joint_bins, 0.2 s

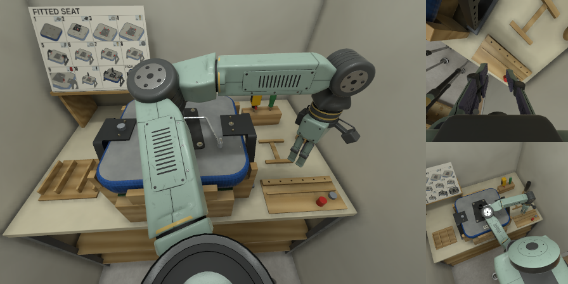R joints -20 109 77 114 67 92 44, 539 -287 930, 0 -3 -100, 62 -79 2, 37. Torso joints 598. Base. Head -4 47. Camera 236 -6 1328, 68 -5 -73, -7 -100 0

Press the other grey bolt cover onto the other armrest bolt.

151 123 144 122 140 119 129 78 128 128 128 128 128 128
